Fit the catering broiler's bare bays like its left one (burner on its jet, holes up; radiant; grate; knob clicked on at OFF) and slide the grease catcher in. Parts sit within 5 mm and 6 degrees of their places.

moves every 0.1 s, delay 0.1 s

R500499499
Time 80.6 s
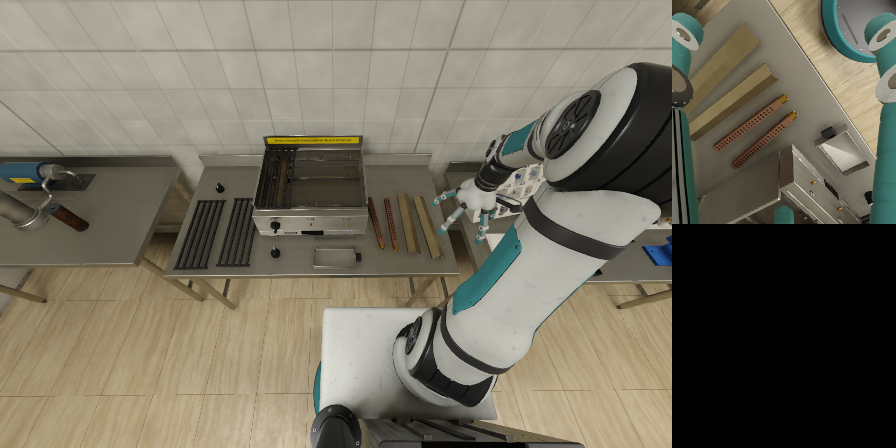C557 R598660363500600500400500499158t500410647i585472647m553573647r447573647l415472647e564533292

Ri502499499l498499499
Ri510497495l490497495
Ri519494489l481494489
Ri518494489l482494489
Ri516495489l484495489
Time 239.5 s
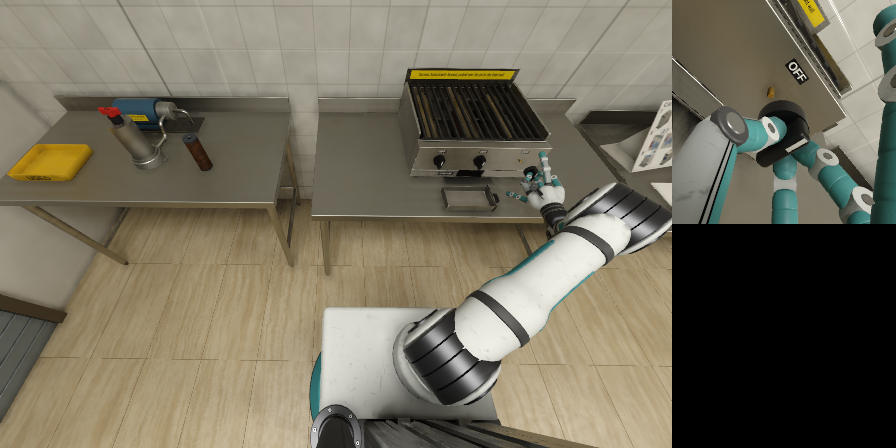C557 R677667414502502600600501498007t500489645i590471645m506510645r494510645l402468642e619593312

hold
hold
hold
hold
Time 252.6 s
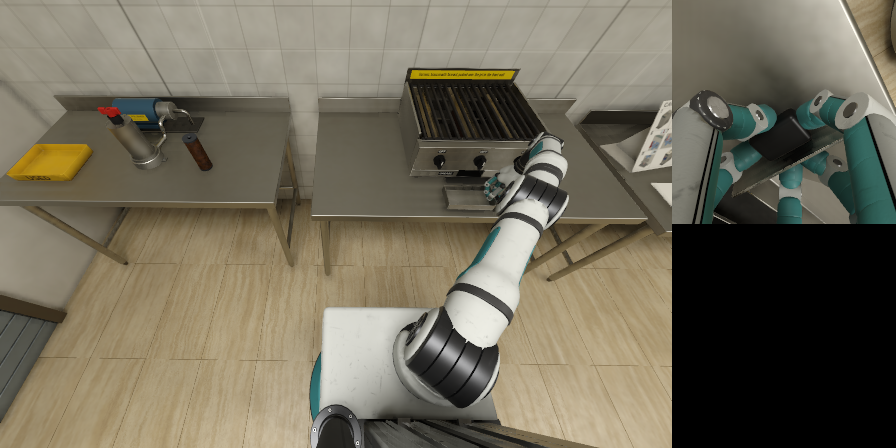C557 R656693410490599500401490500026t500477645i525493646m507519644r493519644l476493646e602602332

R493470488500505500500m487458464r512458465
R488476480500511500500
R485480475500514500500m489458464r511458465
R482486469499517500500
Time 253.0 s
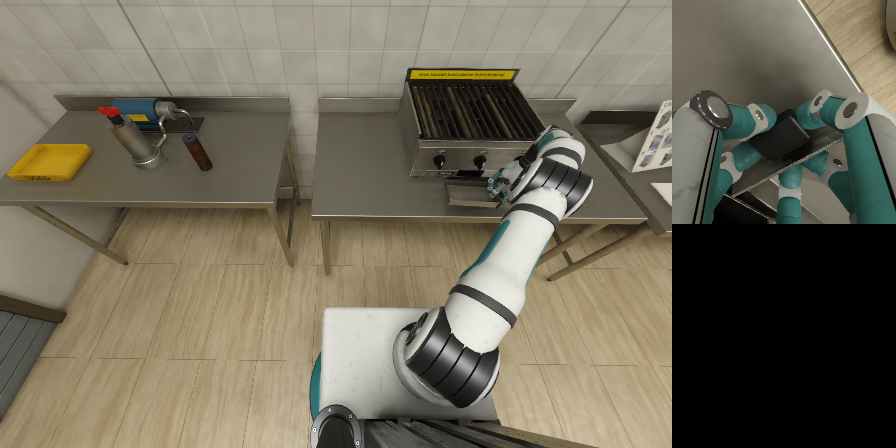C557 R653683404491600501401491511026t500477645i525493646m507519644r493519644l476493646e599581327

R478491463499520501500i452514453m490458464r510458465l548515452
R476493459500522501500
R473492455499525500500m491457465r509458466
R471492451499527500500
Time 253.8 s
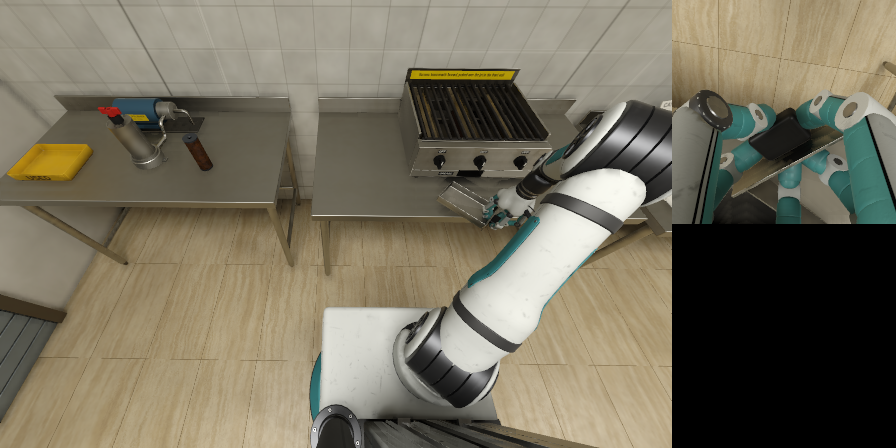C557 R635676370495600506437492577026t500477646i525493646m508518644r492518644l476494646e586547306

R505492489499534500500m493457467r506457468
R505493494499533500500
R505499502499529500500
R505508514500523500500
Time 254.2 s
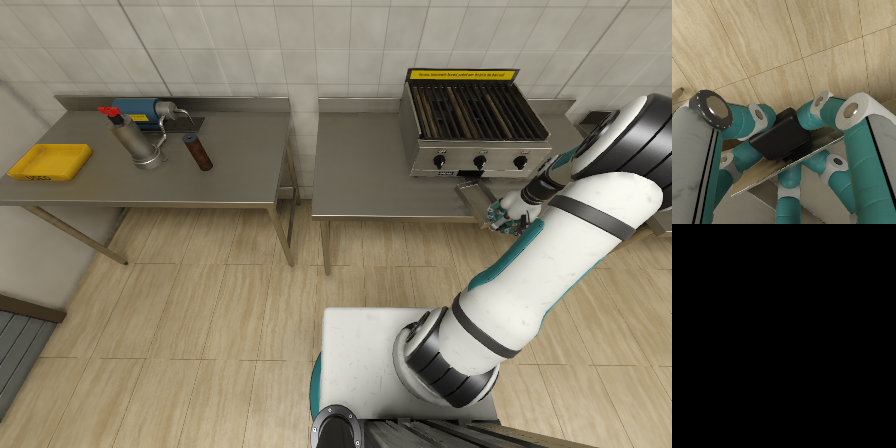C557 R637673366499600505482495598026t500477646i525494646m508518644r492518644l476494646e586546304

R503521529501513500500
R501528539501504500500i451513452r505458469
R500524534
R500515522
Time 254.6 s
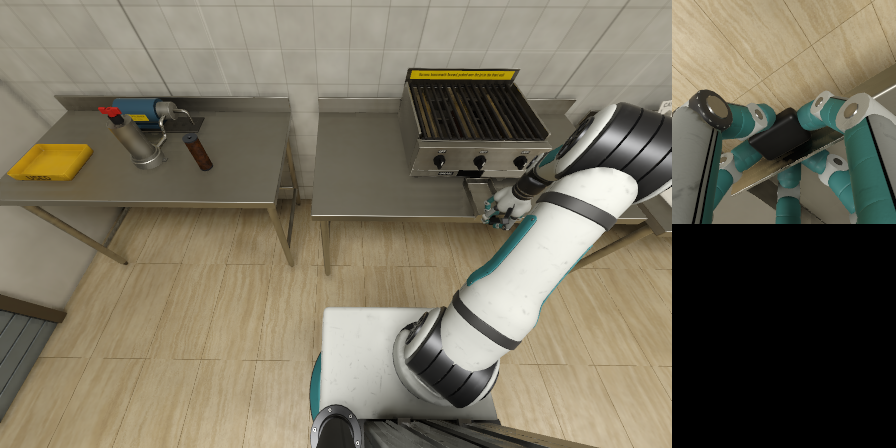C557 R638684379500600505499495600026t500476646i525494646m508518644r492518644l476494646e590557315

R499506509i451513451m494458468l548512452
R499500502
hold
hold
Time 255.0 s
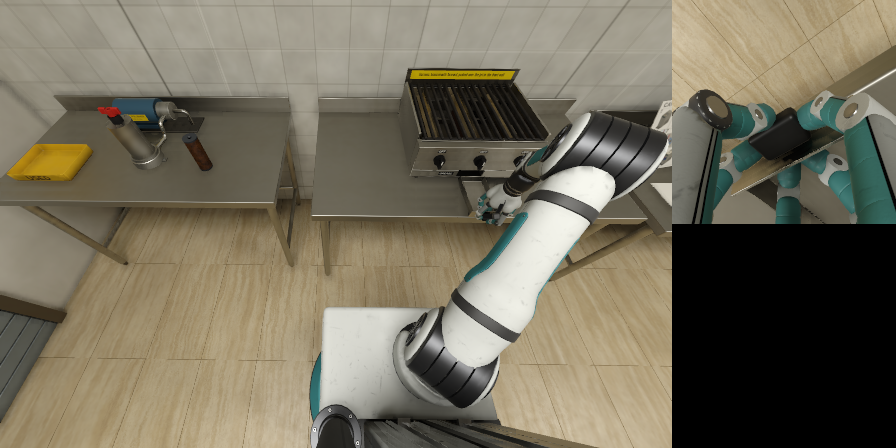C557 R638687384500600505499495600026t500476646i525494646m508518644r492518644l476493646e590559317

hold
Rt500537470i451512451m494459469r505459470l548512453
R500499499
hold
R500499500i452512453r505459471
hold
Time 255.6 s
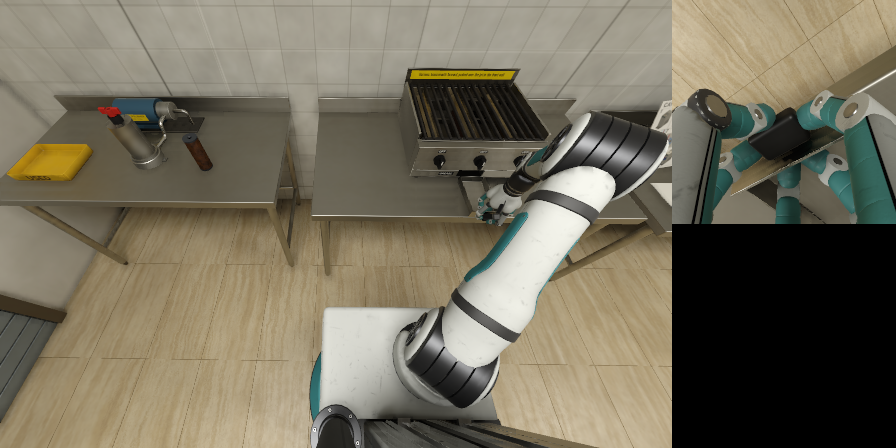C557 R638687384500600505499495600026t500476645i525494646m508518644r492518644l476493646e591559317

hold
R499496500500501500500i451511452m494459470r505460471
R497489504496503500500
R495483508491504500500
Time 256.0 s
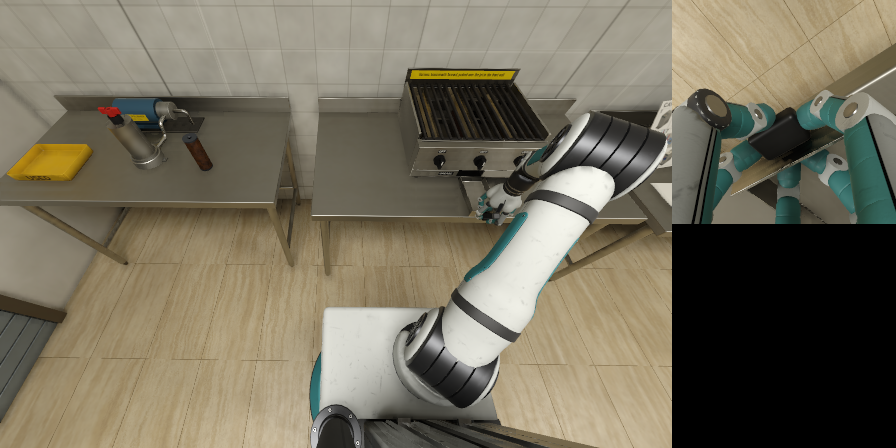C557 R637685384500600502501498600026t500476645i524494646m508518644r492518644l476493646e590560318

R495481511490505500500i452511454
R495483511491504499500
R497489510495503499500i452511453m495460471r505460472l548511453
R498495510499501500500
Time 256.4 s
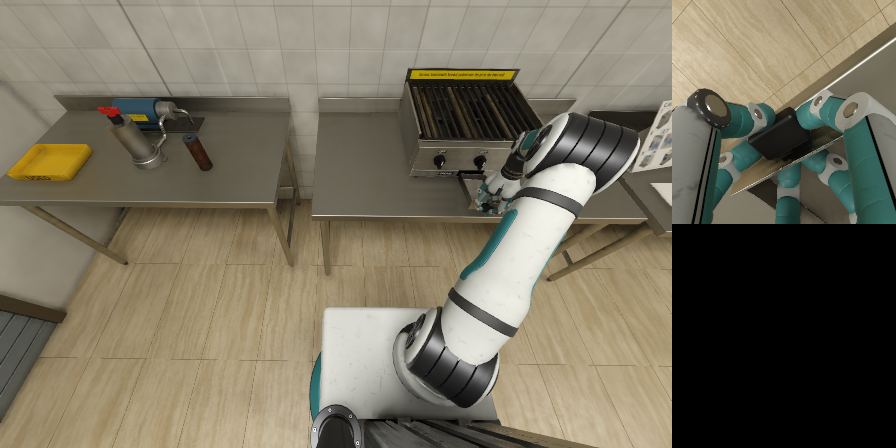C557 R636679389501599489507511599026t500476645i525493646m508518644r492518644l476493646e588563323

R498496506
R497493502
R497491500
R497492500
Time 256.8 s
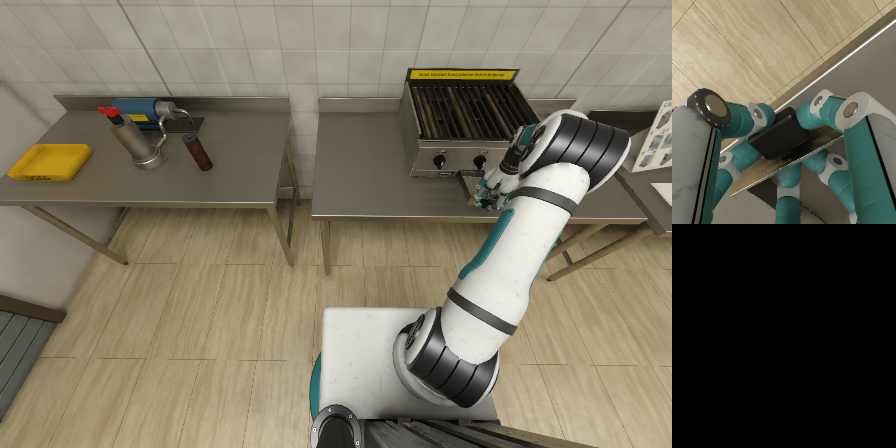C557 R635677391500599489507511599026t500476645i525493646m508518644r492518644l476493646e587563323

R501500503504498500500i451510453m495461472r504461473
R505508506506496500500
R505506504505497500500
hold
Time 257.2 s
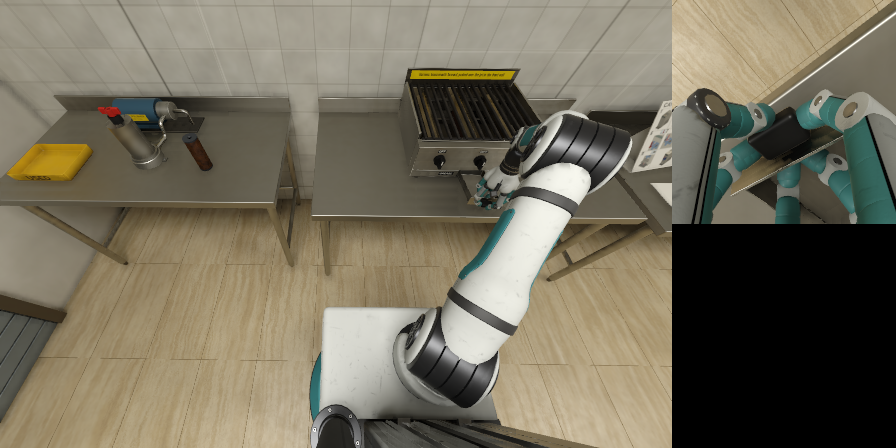C557 R636679393500600494503506600026t500476645i524493646m508518644r492518644l476493646e588564323

R500498499
hold
R500499500
R501504504503500500500m495461473l549510453
R502509507505499500500
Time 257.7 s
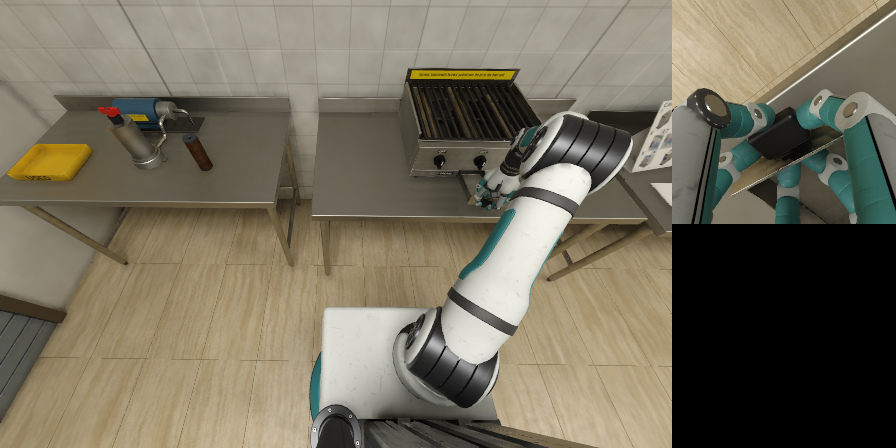C557 R636680393500600494503506600026t500476645i524493646m508518644r492518644l476493646e589565323

R503512509506498499500
R503512510506498499500t500538470i451509453r504462474
R502508511504498500500
R501504512503499500500
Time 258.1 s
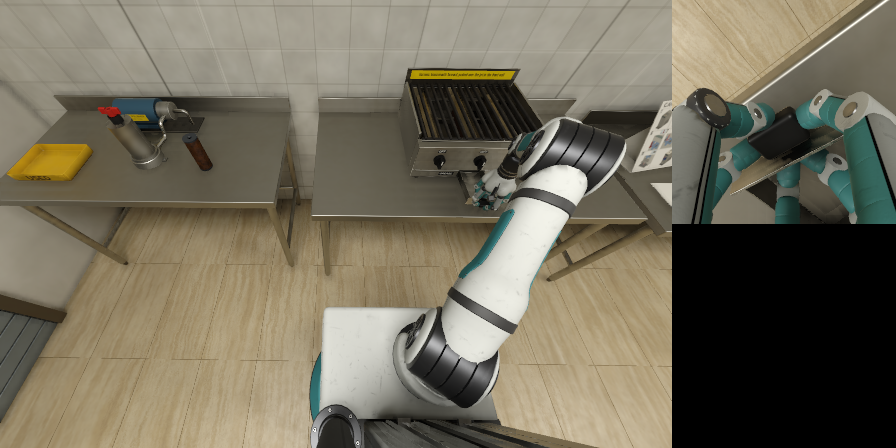C557 R638685398501600502500498600026t500475645i524493646m508517644r492517644l476492646e590568325

R500502514m496463474r504463475
R500500514
R500500516
R500500519502500500500
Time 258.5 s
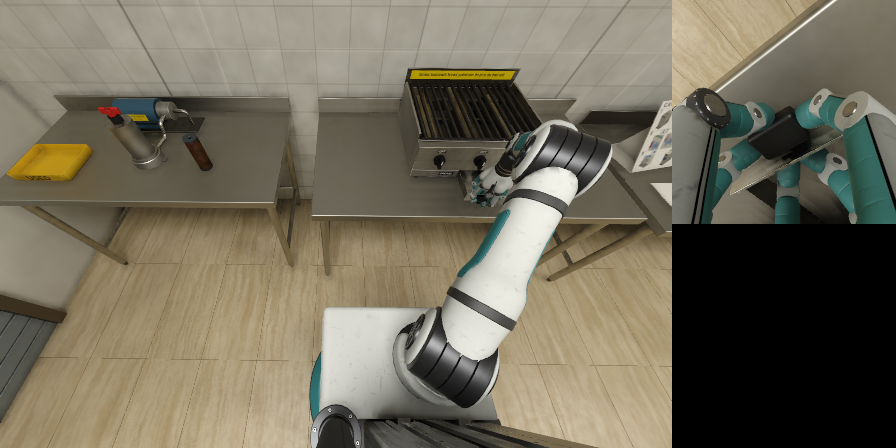C557 R638687405501600503500497600026t500475645i524492646m508517644r492517644l476492646e591573328

R499500520
R499499518502500499500
R499499511
Rm496463475r503463476l549510452
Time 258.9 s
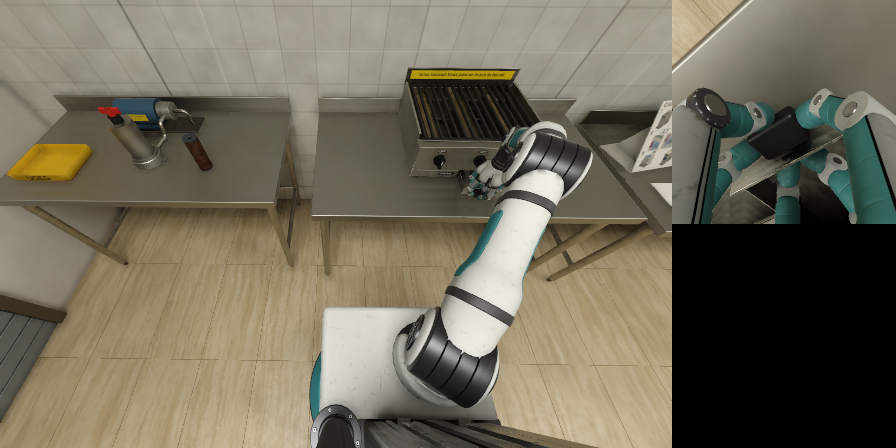C557 R638687413501600506500494600026t500475645i524493646m508517644r492517644l476492646e590578331

R500498499501500500500
hold
R500499499500500500500t500531480i458510466m495470482r504471483l542508467
Rt500512495i483502492m497491496r503491496l517503492
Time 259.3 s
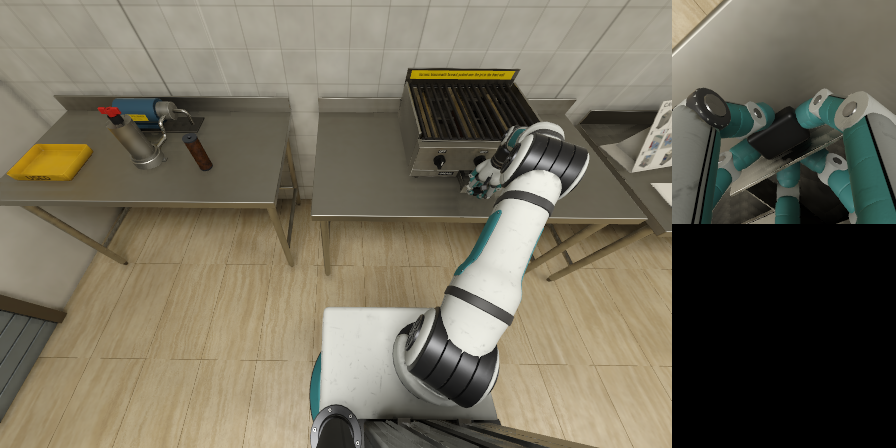C557 R638687413501600506500494600026t500475645i524493646m508517644r492517644l476492646e591578331

R499499499t500499500i499500500m501500500r500500501l501500500
R499499499i500499500m501500500r499500500l501500500
R499500499t500500499r499500499l500500499
Rt500500499i500500499m501500499r499500499
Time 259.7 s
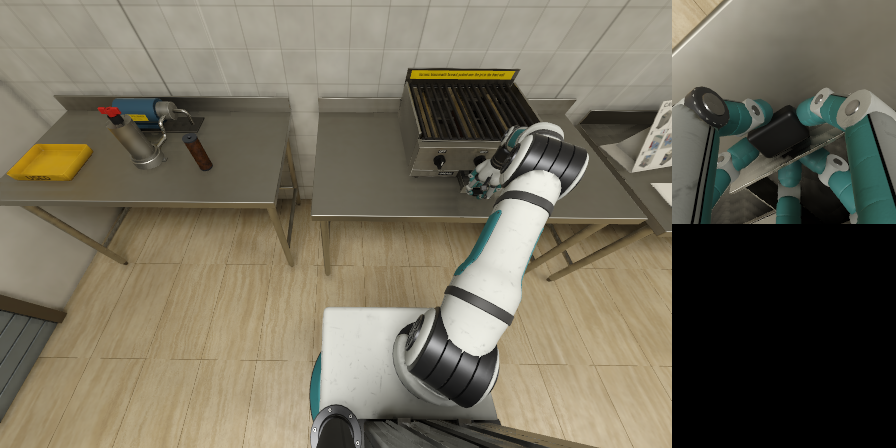C557 R638688413501600506500494600030t500472646i527492647m508519645r492519645l474491647e591579331

R500497499t500499499i501500499m502502499r497502499l499500499
R500488499t500494499i506498499m508507500r492507500l494498499
R499480499t500488500i510496500m513512502r487512502l490497500
R499477498t500487501i512496500m513512502r488512502l488496500
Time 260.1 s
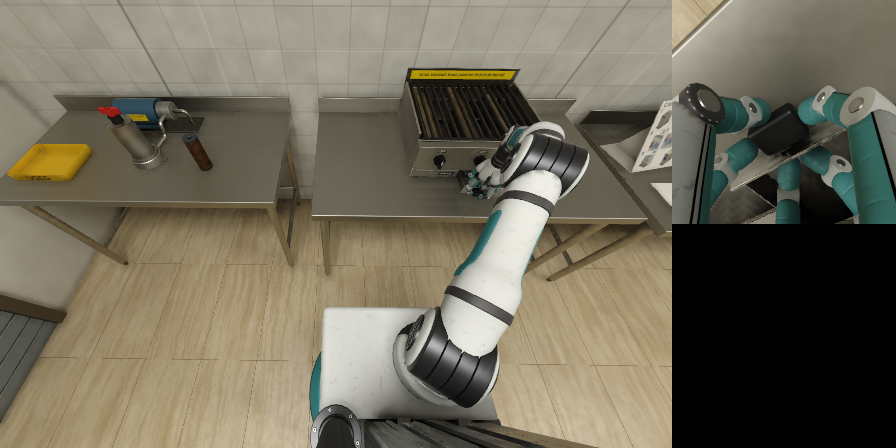C557 R638685413501600506500494600040t500468645i530491646m513523644r487523644l471491646e590576330

R499479495t500488501i511496501m511511502r490511502l489496501
R500485484503500500500t500489501i510496501m508510501r491510501l489496501
R499493472505500500500t500489500i510496500m507510500r492510500l489497500
R499498462506500501500t500489500i511496500m507510500r492510500l489497500
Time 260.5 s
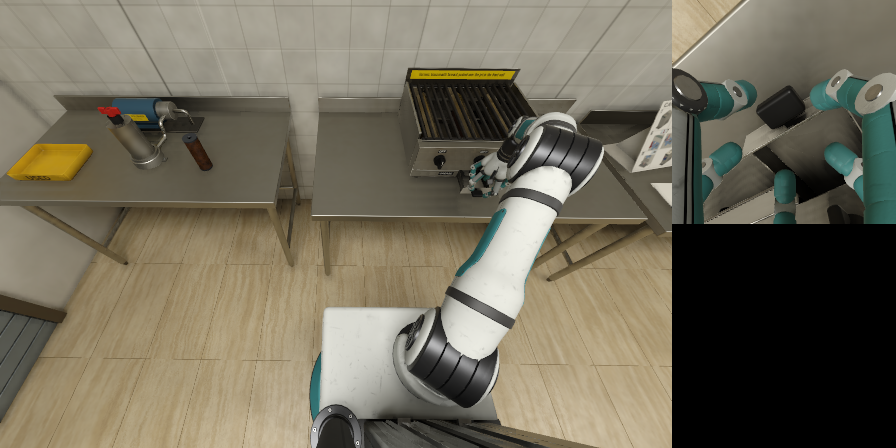C557 R638678409501600509500491600075t500453647i543486647m526536647r474536647l457486647e589566324

R499503459507499501500t500489500i511497500m507510500r493509500l489497500
R500511464506500500500t500489500i511497500m507509500r493509500l489496500
R499519474504500500500t500489500i511496500m507509500r493509500l489496500
R499525489t500489500i512496500m507509500r493510500l489496500
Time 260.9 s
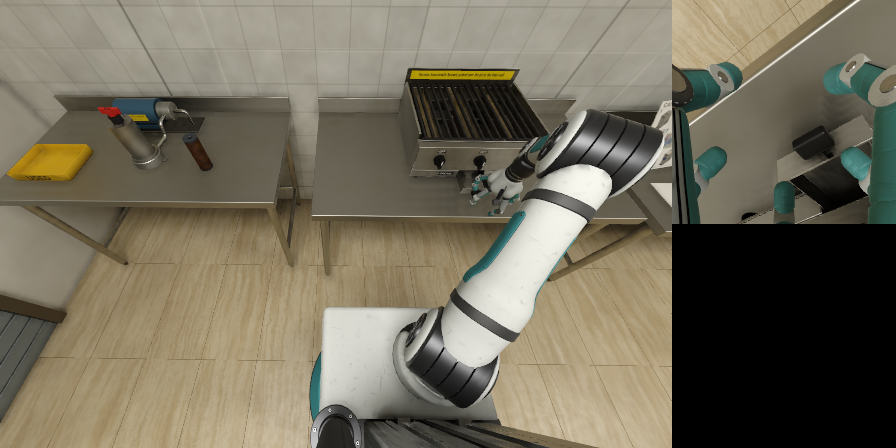C557 R638681394500598518500482598103t500439647i556482647m534548647r466547647l444482647e590558317

R500525502t500489500i512496500m507510500r493510500l489496500
R499516513500500500500t500489500i511497500m507510500r493510500l489496500
R500505520t500489500i511497500m507510500r493509500l489496500
R500499522t500491500i509497500m506508500r494508500l491497500
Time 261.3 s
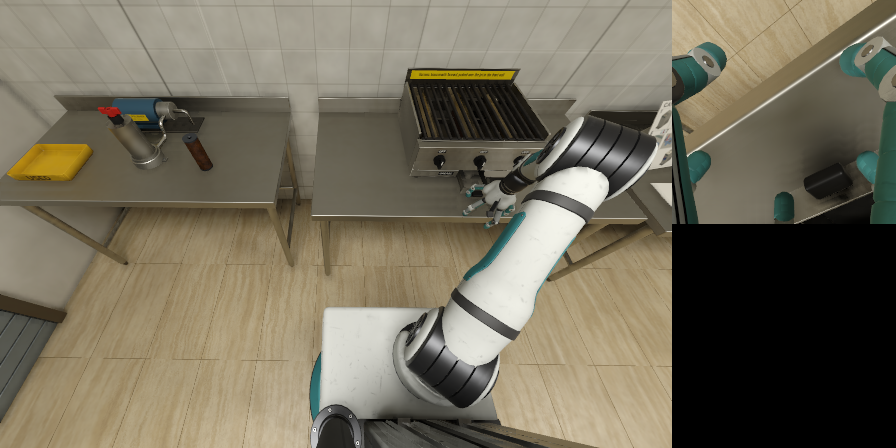C557 R638690396500598519499481598132t500425647i570477647m543559647r457559647l430477647e591564321

R499499523t500496500
R499499524m502503499l497499499
R500499523
R500499523
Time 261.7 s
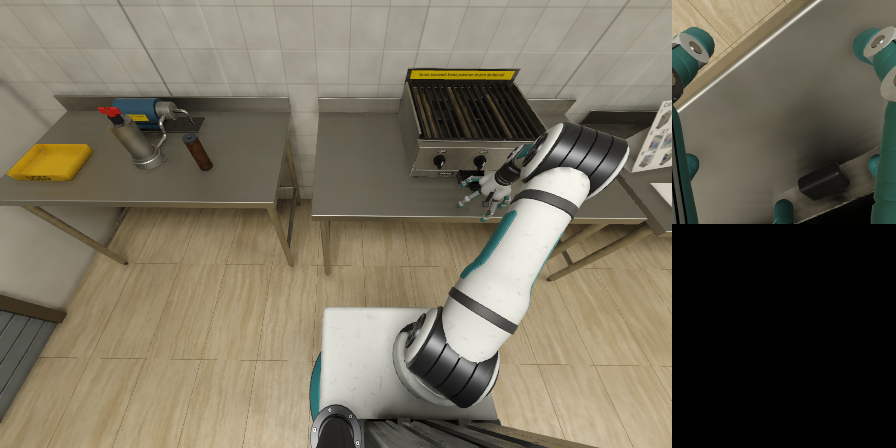C557 R638690406500598519499481598146t500419647i577475647m547565647r453565647l423475647e591570326

R500498522
R500498518
R499499513
R499499511
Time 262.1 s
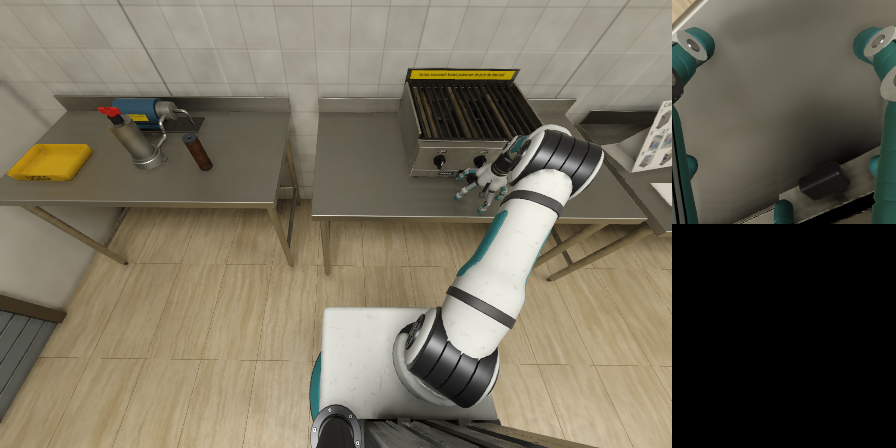C557 R638690415500598519499481598146t500419647i577475647m547565647r452565647l423475646e591576330

R500499509
R500499505
Rr500502499
hold
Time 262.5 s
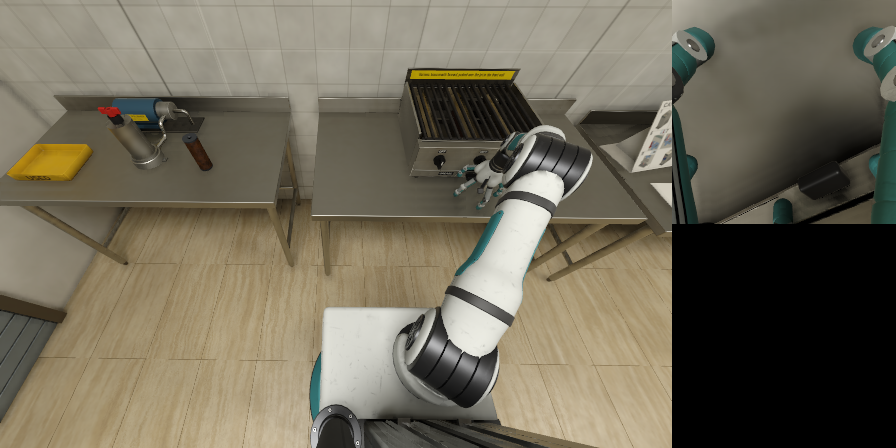C557 R638690419500598519499481598144t500419647i577475647m547563647r452563647l423475646e591578331

Rm500503500
R500498498m500504500r500504499
R499496487
R499492473r500504499
R499481461m500500499r500501500
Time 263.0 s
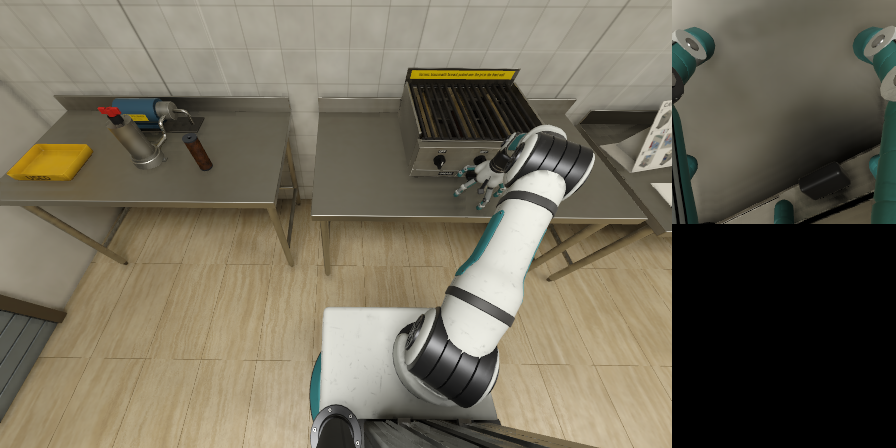C557 R638689415500598519499481598147t500419647i577475647m547566647r453566646l423475646e591573327

R499468456m500499500r500499501
R499456463
R499451473r500499500
R500458482
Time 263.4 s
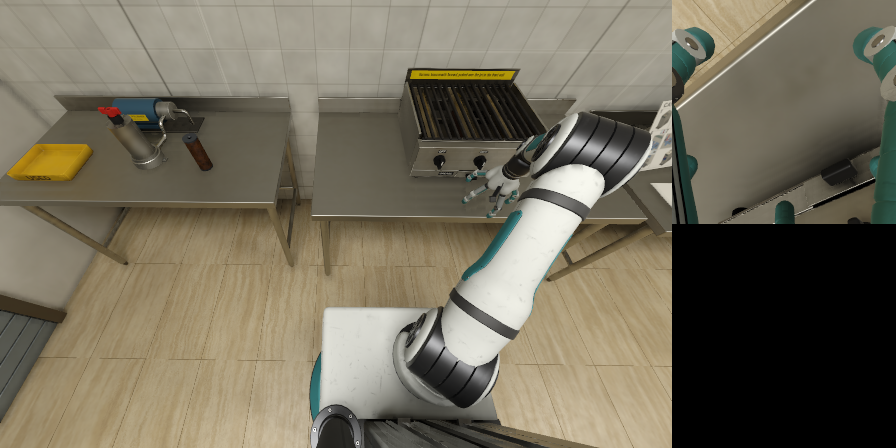C557 R638674399500598520499480598147t500419647i577475647m547566647r453566647l423475646e587555315

R499471488
R499485494
R500495497
hold
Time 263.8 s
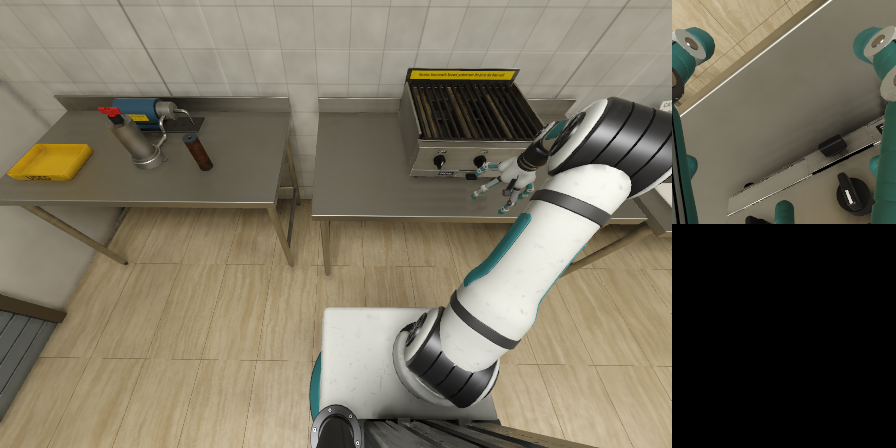C557 R638664395500598519499481598146t500419647i577475647m547566647r453566646l423475646e585551312

hold
hold
hold
hold
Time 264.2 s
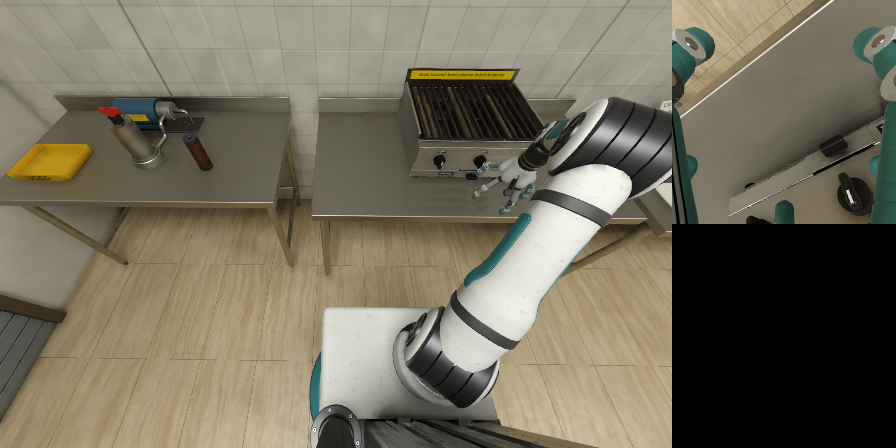C557 R638664395500598519499481598146t500419647i577475647m547566647r453566646l423475646e586551312

hold
hold
hold
hold
